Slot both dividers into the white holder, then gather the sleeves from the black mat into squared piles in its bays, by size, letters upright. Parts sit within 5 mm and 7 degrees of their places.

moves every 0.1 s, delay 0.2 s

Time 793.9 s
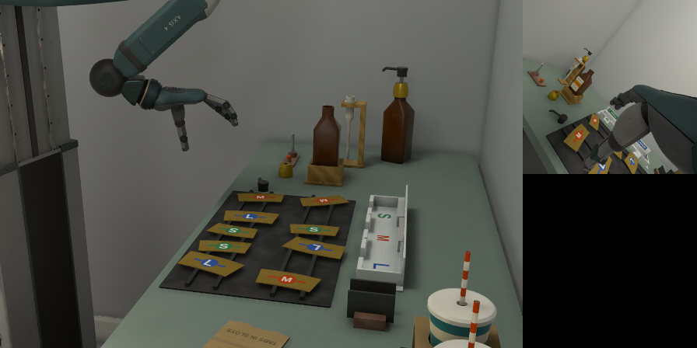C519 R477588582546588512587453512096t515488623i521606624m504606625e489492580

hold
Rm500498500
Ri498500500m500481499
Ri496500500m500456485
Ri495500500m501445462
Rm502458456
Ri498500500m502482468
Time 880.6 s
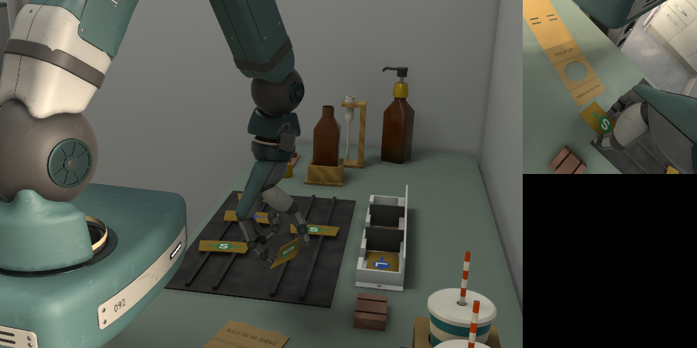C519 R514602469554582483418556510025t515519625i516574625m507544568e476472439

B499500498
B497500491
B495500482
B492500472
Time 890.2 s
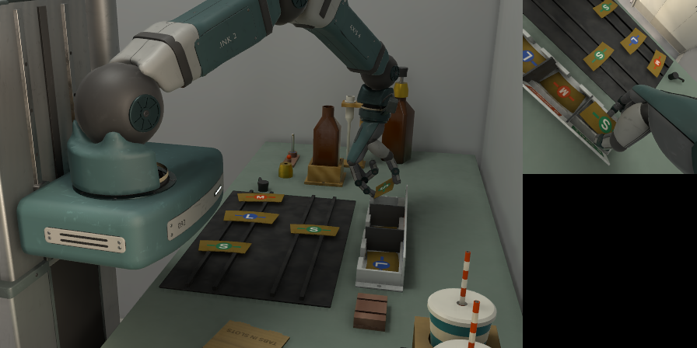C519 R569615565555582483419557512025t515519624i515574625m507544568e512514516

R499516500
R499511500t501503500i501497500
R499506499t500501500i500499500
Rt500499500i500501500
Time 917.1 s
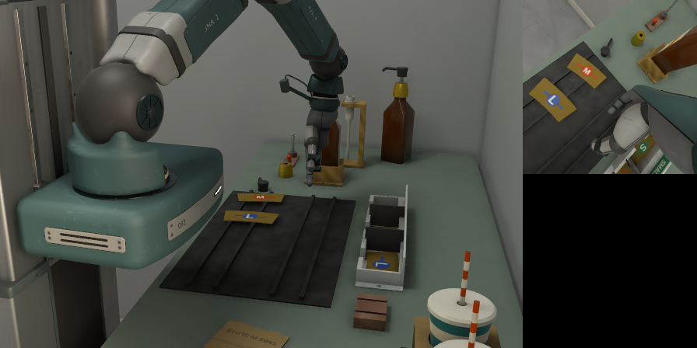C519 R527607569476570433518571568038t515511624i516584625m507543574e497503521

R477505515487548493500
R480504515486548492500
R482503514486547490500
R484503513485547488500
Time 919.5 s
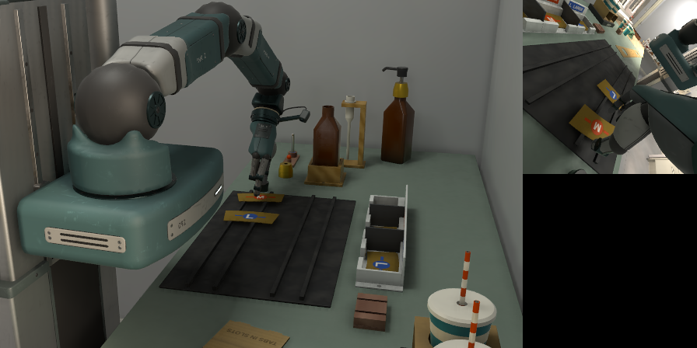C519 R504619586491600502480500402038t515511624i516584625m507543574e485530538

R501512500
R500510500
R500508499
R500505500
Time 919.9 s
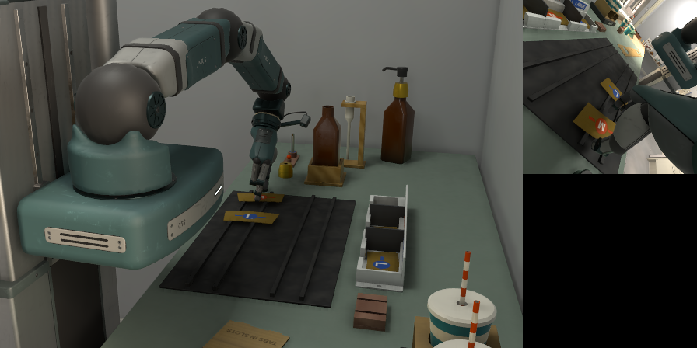C519 R505623586490600502480500402038t515511624i516584625m507543574e485533538

R500502500
hold
hold
Rt500506500i500494500
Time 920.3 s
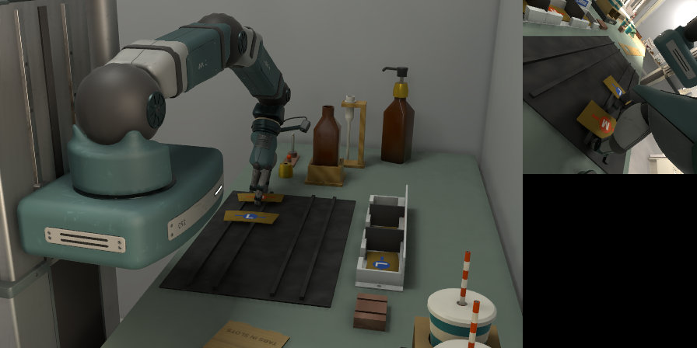C519 R505625586490600502480500402038t515511624i516584625m507543574e486534538

hold
hold
Rt500504500i500496500
Ri500496500
Rt499500500i500499500
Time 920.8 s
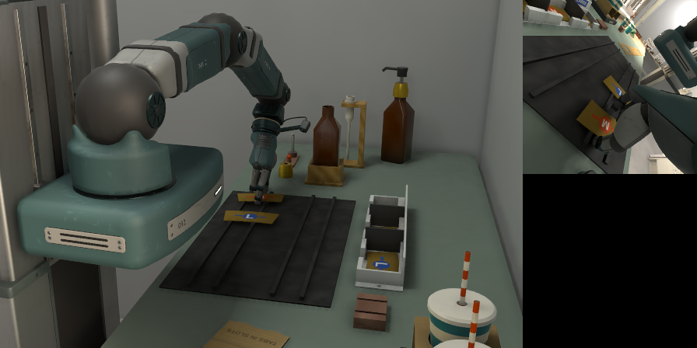C519 R505625586490600502480500402031t515516624i516578625m507543574e486534538

Rt500502500i500497500m500500498
Rm500500497
Rt501504500i500496500m500500497
Rt501505500m500500497
Rm500500497
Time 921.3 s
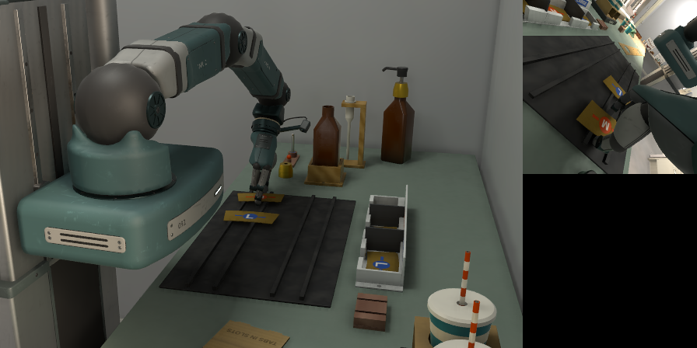C519 R505625586490600502480500402030t515516625i515577625m507543572e486534538

R500498500
R500490500t500504499i500496499
R500480499501498501500
R501472498504491506500
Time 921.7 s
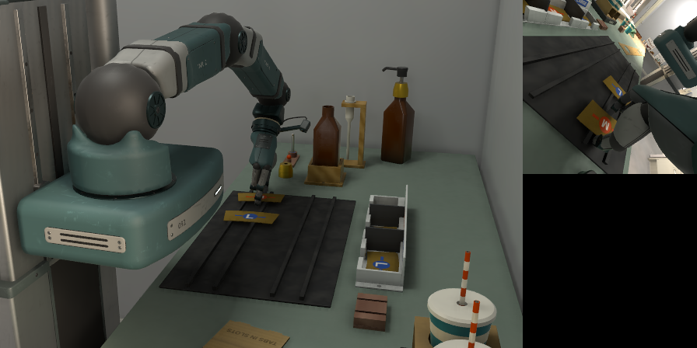C519 R505624586490600502480500402029t516517625i515577625m507543569e485533538

R502469498508482513500
R504477496513472519500
R504488494516465522500
R504495492517461523500
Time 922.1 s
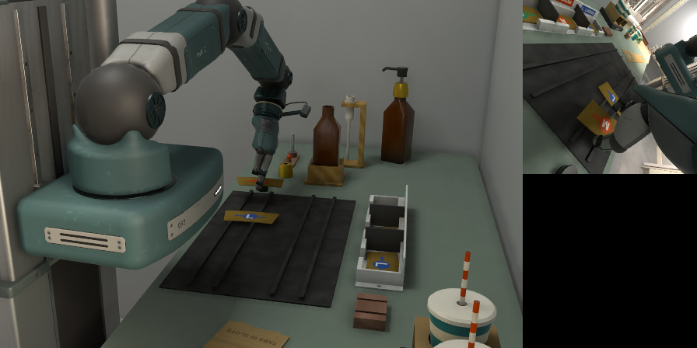C519 R505613586476597507499507400029t515516624i515577625m507543569e486519534

R504497491517459522500
R505498489517458520500
R505498486517457519500
R507497484517457517500
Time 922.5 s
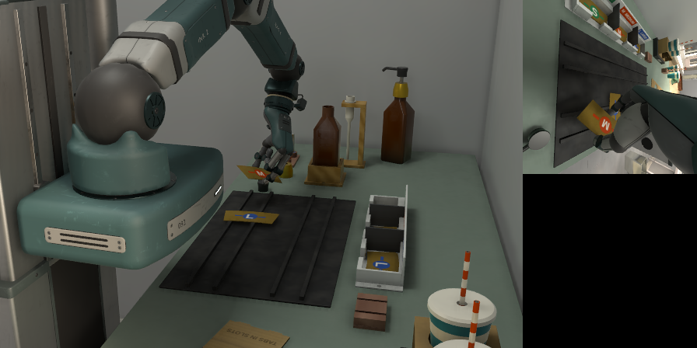C519 R505610582441581505546538420029t515516624i515577625m507543569e490510529

R509497482517456516500
R510497480516455514500
R512497478516455513500
R515496477515455511500
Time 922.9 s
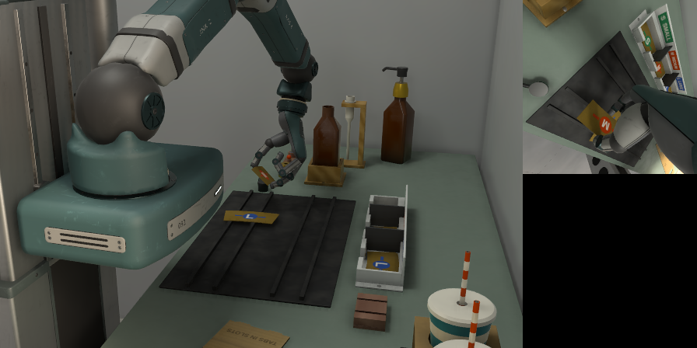C519 R508609574427565480568568473029t515516624i515577625m507543569e493503523

R518496476515454509500
R520496475515453508500
R522496475514452506500t499504500i501496500m500500499
R525495475513452505500
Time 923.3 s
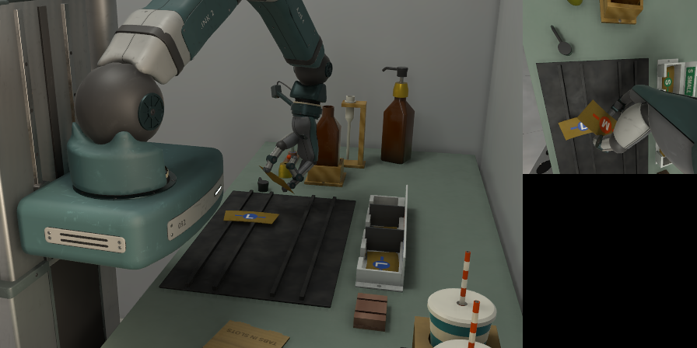C519 R516607563442563448554577534029t515516624i515577625m507543569e496496517

R527495475511452503500
R530495476511452502500
R532495477510451500500
R533495478509451498500
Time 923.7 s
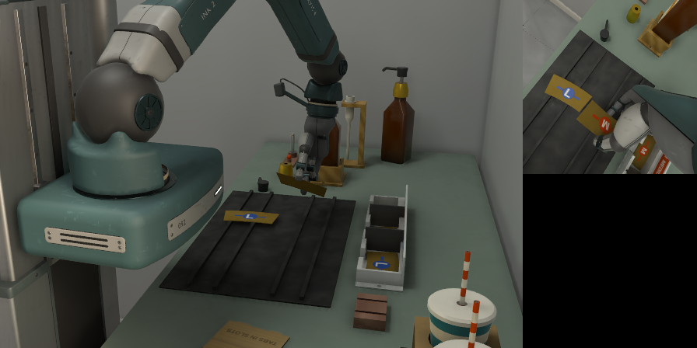C519 R531606550489573433504568574029t514516624i515577625m507543568e498491510

R533495480508451497500
R534496482506451495500
R535498483505451494500
R533501484503454493500
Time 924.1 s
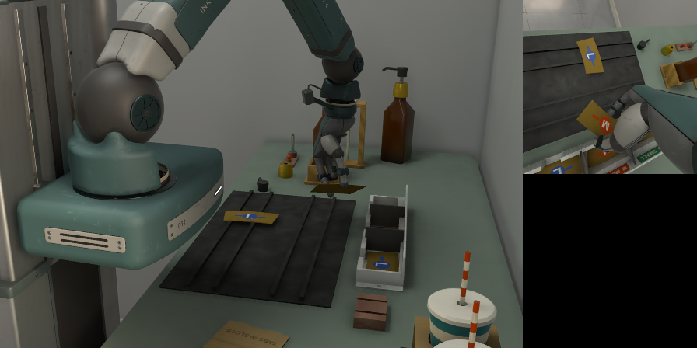C519 R548604542536580452453560565029t514516624i515577625m507543568e500486502

R529505486502459493500
R521512491501470494500
R513517495501482496500
R506513497500492498500
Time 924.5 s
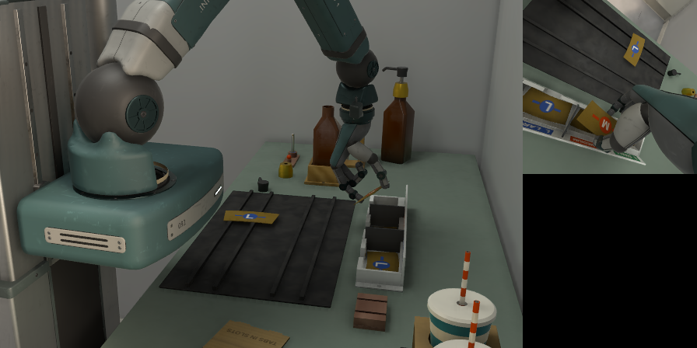C519 R560605538562577482431563535029t514516624i515577625m507543568e503485498

hold
hold
R500499500500500500500
R500501500
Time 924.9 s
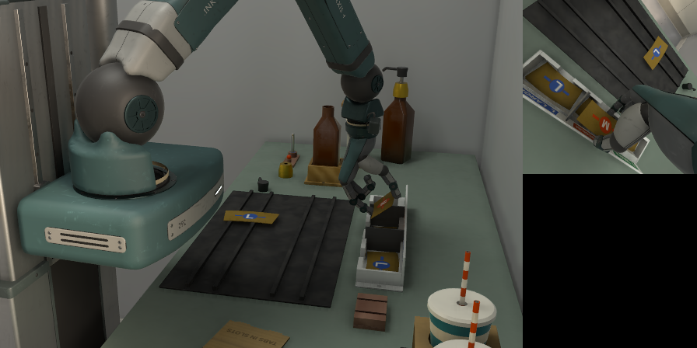C519 R562610537565575490429565527029t514516624i515577625m507543568e504486498

R500508501499502501500
R500515501498504503500
R500519501
R501518500t501504500
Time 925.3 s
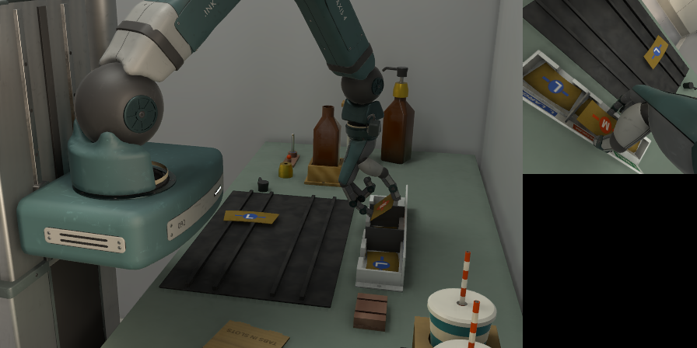C519 R562613537563576487428564528029t514516624i515577625m507543568e506489500

R499515499500501500500
R498512500t501503500i500497500
R499506501t500501500i500499500
Rt499499500i500501500
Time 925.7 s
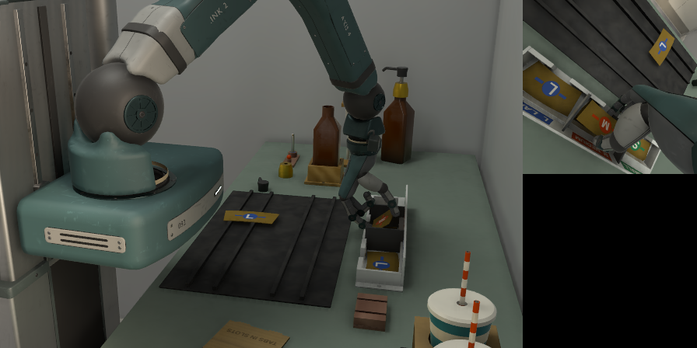C519 R562620537562577486428563529029t515516625i515577625m507543568e509493502

Rt499497500i500503500
Rt499495500i500505500
Rt500496500
Rm500500503
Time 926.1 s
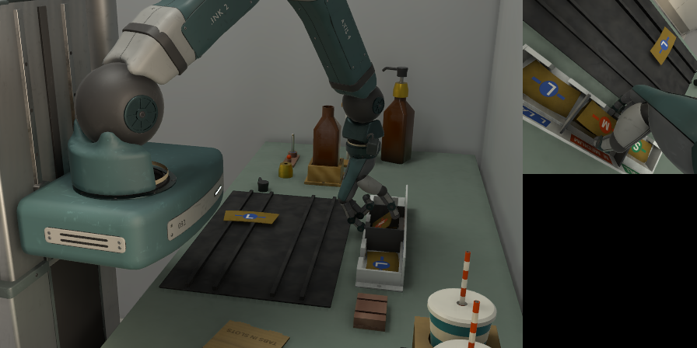C519 R562620537562577486428564529035t514513625i515581625m507543568e509493503

Rm500500504
Rm500500505
hold
R499499500t501500500
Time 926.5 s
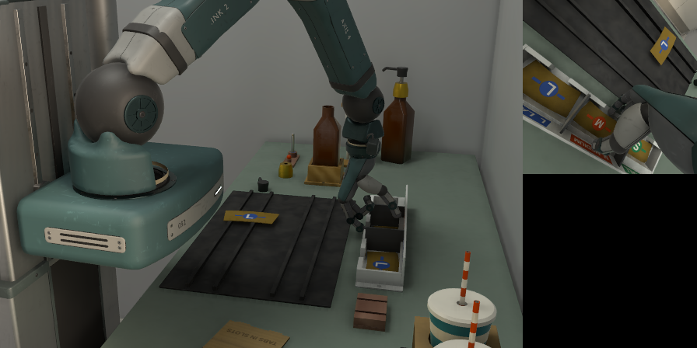C519 R562620537562577486428564529037t514511625i515582625m507543572e509493503

R498499500m500500501
R498499500500499500500
R499499500
hold
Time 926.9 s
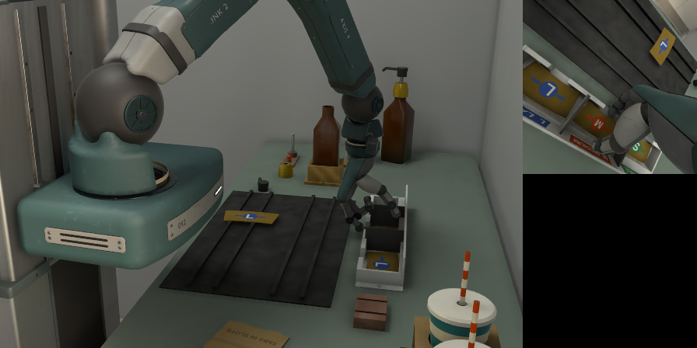C519 R562620537562577486428564528037t515511625i515582625m507543574e508493503

hold
R497497500
R495492501
R496482501
R498474500500501500500t500497500i500503500
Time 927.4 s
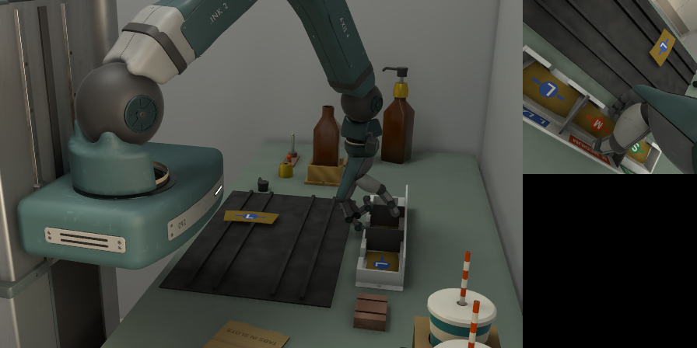C519 R561619537562577486428563528037t515511625i515582625m507543574e507492502

R492468500500511502500
R482469501499524504500
R472480503497536506500
R466493504496544507500
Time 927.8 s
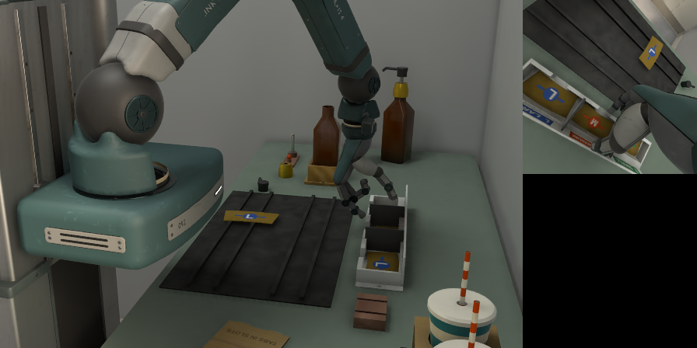C519 R556606537557578476432562540041t515509625i515585625m507543574e502485499

R465501506494548506500
R464504507493549504500
R464505509492549503500
R464505510491549502500
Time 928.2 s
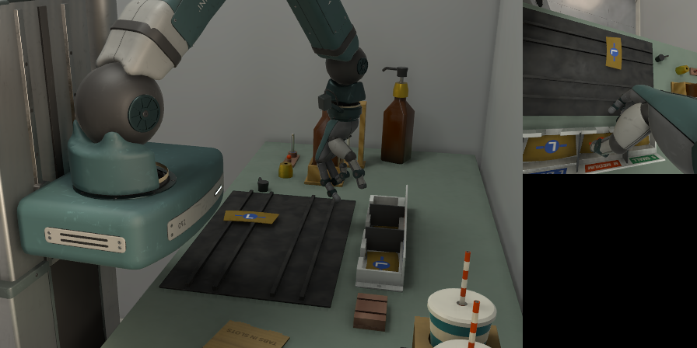C519 R542604538526579445461561569041t515509625i515585625m507543574e499485503

R466505512490548500500
R469505512490547498500
R471505513489548497500
R473505514487548496500
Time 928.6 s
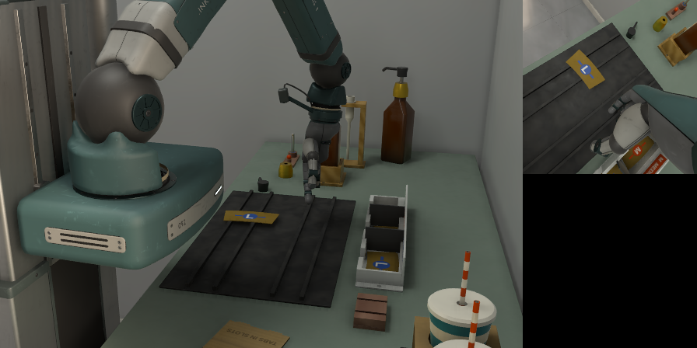C519 R525606543479570432512571570041t515509625i515585625m507543574e496488508

R475505515487547494500
R477505514486547493500
R480503514485546491500
R482503513485545490500
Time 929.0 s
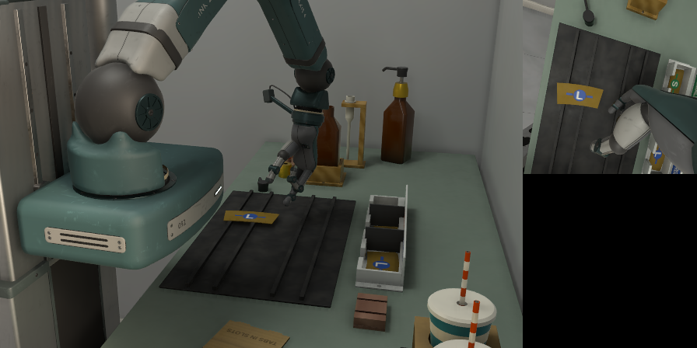C519 R510608551437561453558578523041t515509625i515585625m507543574e494491513

R484504512485545488500
R486503511484545486500
R489502509483544485500
R490502507483543484500
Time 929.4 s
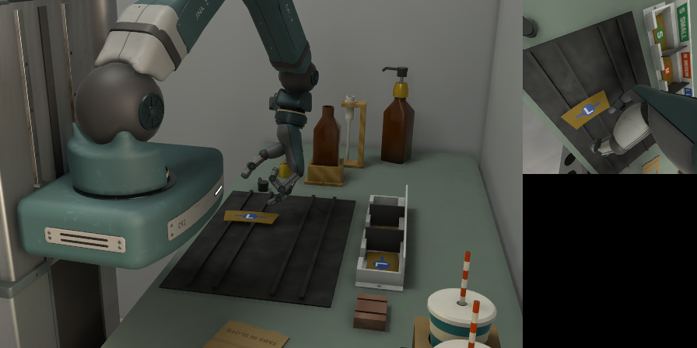C519 R502610557427567486566565462041t515509625i515585625m507543574e490493517

R491502505483542482500
R493502503483542481500
R494502500482541480500
R494503499482540478500
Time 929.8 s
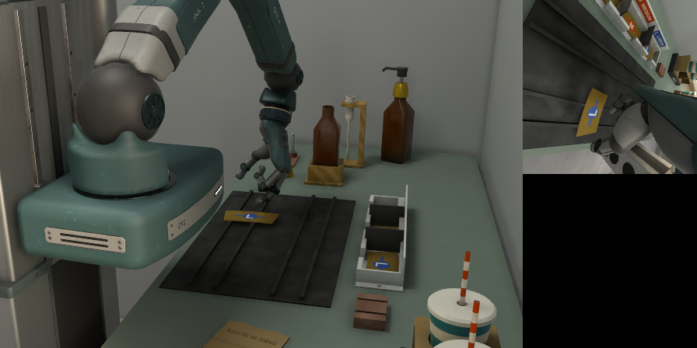C519 R499611561442581507543538418041t515509625i515585625m507543574e487495521

R494506497483537478500
R495509496485532479500
R497514496489524484500
R498517497492516489500
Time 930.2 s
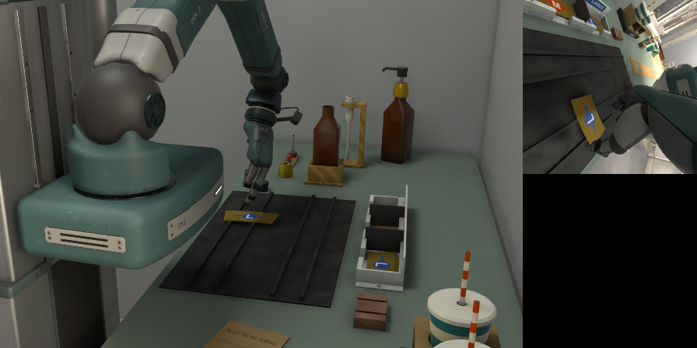C519 R498614560476597508497508400041t515509625i515585625m507543574e484499525

R499512499496508495500
hold
hold
hold
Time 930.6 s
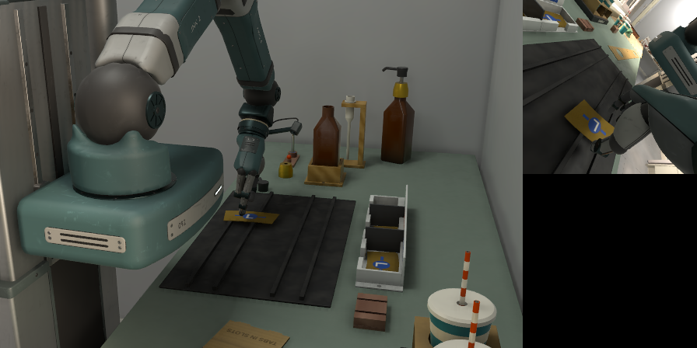C519 R498619559491600502477500403041t515509625i515585625m507543574e484504528

R502505499
R503509499
R502511499
R500510499
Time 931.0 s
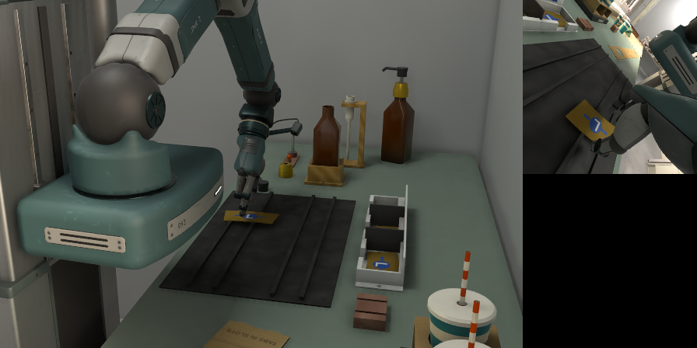C519 R498621559490600502477500403041t515509625i515585625m507543574e484505528

R499508500
R500505500
R500503500
hold
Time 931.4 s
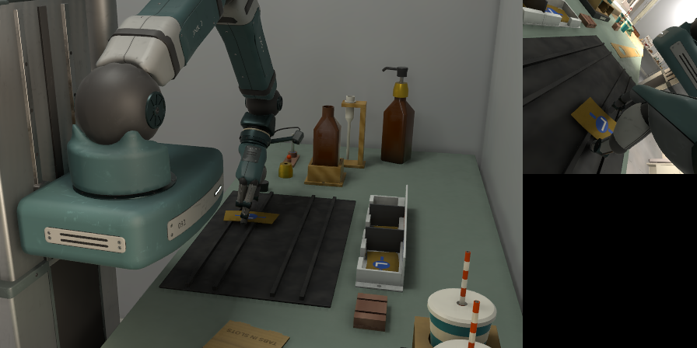C519 R498625559490600502477500403041t515509625i515585625m507543574e485507530

hold
hold
Rt500504500i500495500
hold
Ri500495500
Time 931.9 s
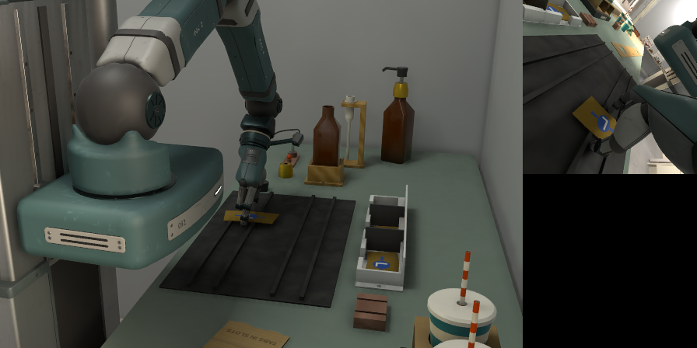C519 R498625559490600502477500403038t515510625i515583625m507543574e485508530

Rt500503500i500495500
Rt500503500i500495500
Ri500495500
Rt500502500i500498500
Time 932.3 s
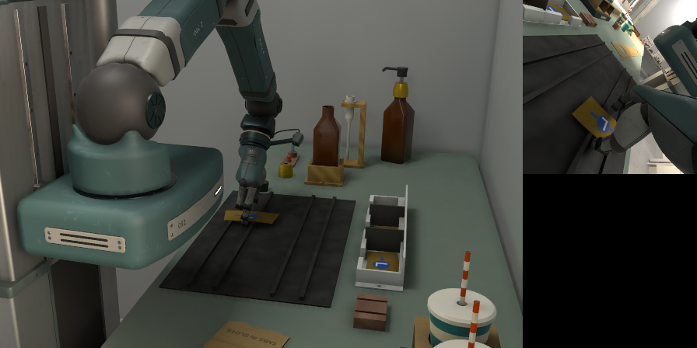C519 R498625559490600502477500403033t515512625i515578625m507543574e485508530

Rt500503500i500497500m500500498
Rt500505499i500496499m500500497
Rm500500497
Rm500500497
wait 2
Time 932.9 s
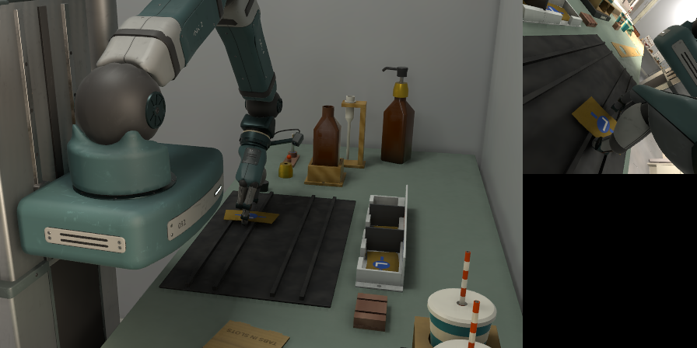C519 R498625559490600502477500403033t515513624i515577625m507543570e485508530

R500489499
R500478499501499501500
R501468499504493505500
R502464499507484511500
R503474497512474518500
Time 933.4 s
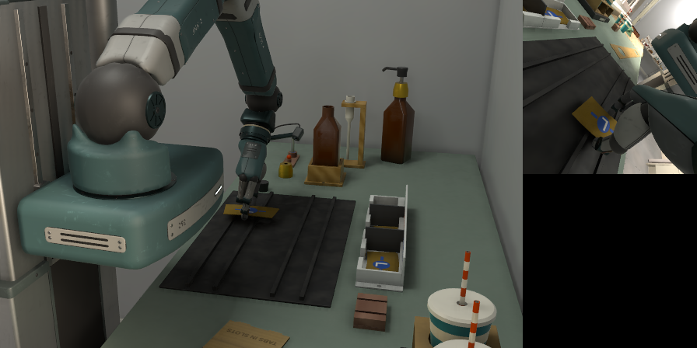C519 R498617559487599504482502402033t515513624i515577625m507543569e484501526

R503487496516465523500
R504495494517460524500
R504498492518459523500
R504499489518458522500
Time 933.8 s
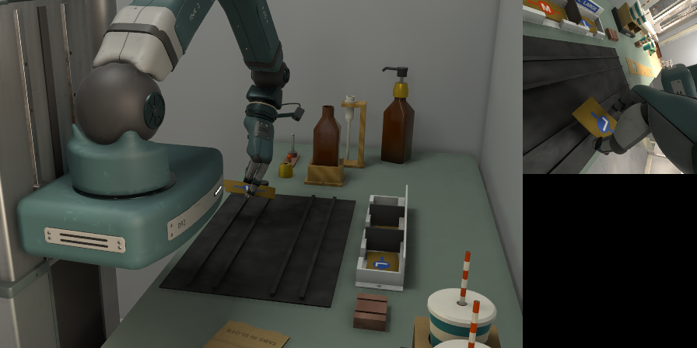C519 R498609557459590511519520404033t515513624i515577625m507543569e486493519

R505499487518457520500
R507499485518456519500
R508498483518456517500
R510498480518455516500
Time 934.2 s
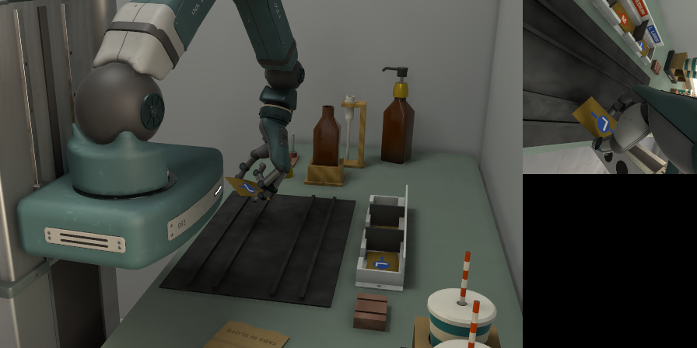C519 R500608551427568492561559447033t515513624i515577625m507543569e489489514

R513498478518455514500
R515498477517454512500
R517497475517453511500
R520496474516452510500
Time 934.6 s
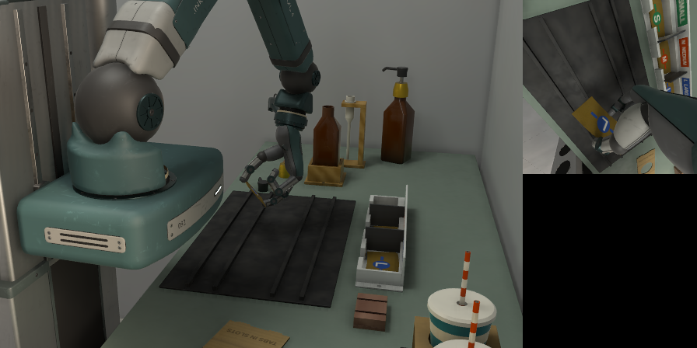C519 R505607542428559464563577501032t515513624i515577625m507543569e493486508

R523496474515452508500
R525496475514452506500
R527496475514452505500
R529495475513451503500
